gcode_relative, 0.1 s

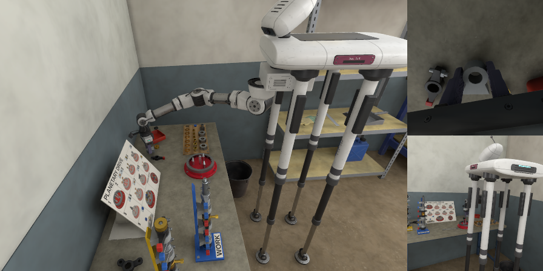R 892 -68 30, 0 0 -100, 59 -81 0, 35. Base. Camera 434 1014 845, 8 -84 -54, -100 -7 -3

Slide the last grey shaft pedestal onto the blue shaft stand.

G91 G1 X-3.2 Y5.2 Z18.9 A0.0 B0.0 C1.5 S25.7
